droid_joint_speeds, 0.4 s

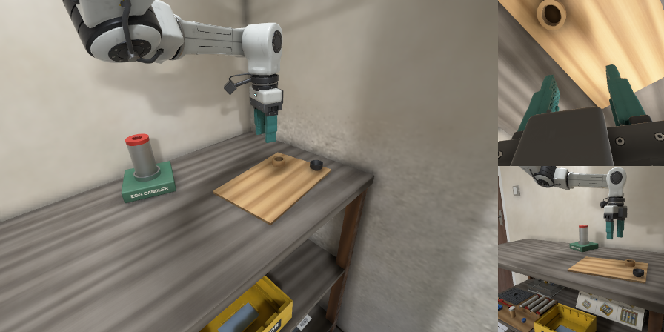R joints 29 62 88 74 -63 -84 35, 489 -500 956, 0 0 -100, -66 76 0, 56. Torso joints 602. Base. Camera 313 96 1202, 31 -82 -49, -94 -33 -5

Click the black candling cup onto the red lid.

[0.58, -0.14, -0.13, -0.40, 0.13, 0.14, -0.18, 0.41, 0.000, 0.000, 0.000, 0.000]
